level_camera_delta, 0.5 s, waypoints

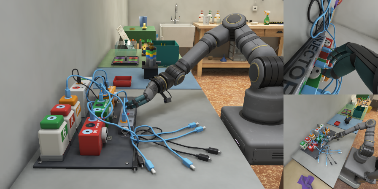R -43 340 863, -90 43 -5, -3 -17 -99, 27, tips 13 19 104, 18 59 105, 3 59 105. Base. Camera 415, 0 33 94, 100 0 0

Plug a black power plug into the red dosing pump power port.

R538470490489516486501t500499500i500501500m500501500
